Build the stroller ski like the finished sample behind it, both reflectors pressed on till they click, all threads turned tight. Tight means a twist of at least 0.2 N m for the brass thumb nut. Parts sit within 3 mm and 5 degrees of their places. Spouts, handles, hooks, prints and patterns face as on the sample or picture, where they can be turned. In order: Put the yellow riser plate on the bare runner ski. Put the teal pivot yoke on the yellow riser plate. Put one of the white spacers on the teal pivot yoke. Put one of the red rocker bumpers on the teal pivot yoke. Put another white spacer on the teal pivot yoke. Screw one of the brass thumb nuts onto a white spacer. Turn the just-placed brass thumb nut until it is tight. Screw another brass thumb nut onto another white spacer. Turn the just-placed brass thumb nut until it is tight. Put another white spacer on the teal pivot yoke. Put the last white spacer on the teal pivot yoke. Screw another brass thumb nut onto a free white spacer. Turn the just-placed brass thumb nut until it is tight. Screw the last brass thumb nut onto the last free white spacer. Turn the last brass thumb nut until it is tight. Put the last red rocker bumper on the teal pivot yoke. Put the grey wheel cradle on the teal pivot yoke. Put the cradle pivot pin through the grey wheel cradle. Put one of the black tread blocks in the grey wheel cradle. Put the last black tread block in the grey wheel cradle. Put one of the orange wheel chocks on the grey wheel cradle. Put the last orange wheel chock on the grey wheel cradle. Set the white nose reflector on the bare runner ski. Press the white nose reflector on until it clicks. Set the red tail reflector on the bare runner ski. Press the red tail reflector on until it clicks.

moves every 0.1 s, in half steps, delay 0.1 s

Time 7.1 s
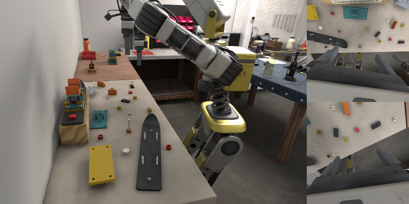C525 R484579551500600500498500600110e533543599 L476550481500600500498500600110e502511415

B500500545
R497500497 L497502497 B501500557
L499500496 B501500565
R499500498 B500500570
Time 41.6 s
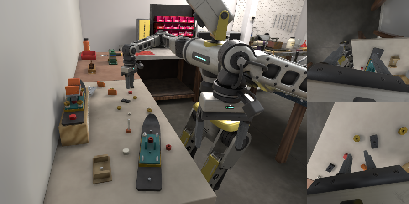C525 R470613543500600500452500412036e523549594 L544579353500600500400500501088e612545350

R498500616501550502500
R500500618500550500500
R500500618500548500500e548498505
R498500616502548499500e535504503
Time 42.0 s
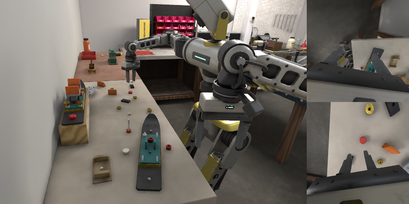C525 R470613569500600499424500436036e537548596 L544579353500600500400500501088e612545350

R495504615502550499500e521504501
R493510614500550500500e511502501
R491526608500546500500e494500500
R489550596502540499500e481504500
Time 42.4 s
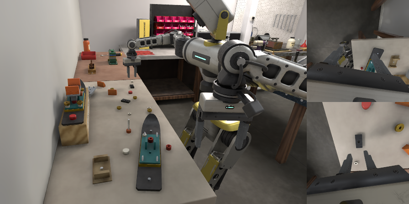C525 R468615594500600499405500468036e539548596 L544579353500600500400500501088e612544350

R491554570502530499500
R493536538503518501500
R497516516
R499506504
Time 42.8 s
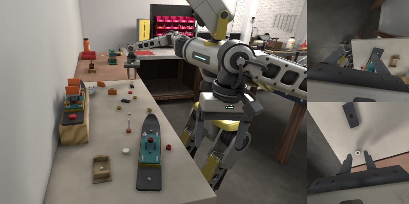C525 R467624606500600500401500486036e535549596 L544579353500600500400500501088e612544350

R500502500500500500500
hold
hold
R501512497
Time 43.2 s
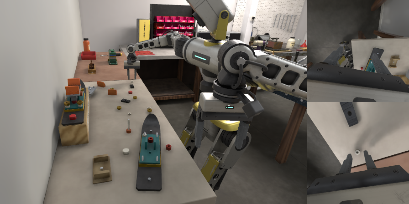C525 R467624607500600500401500487036e535549596 L544579353500600500400500501088e612544350

R503524495
R501526496
R499520498
R501512502
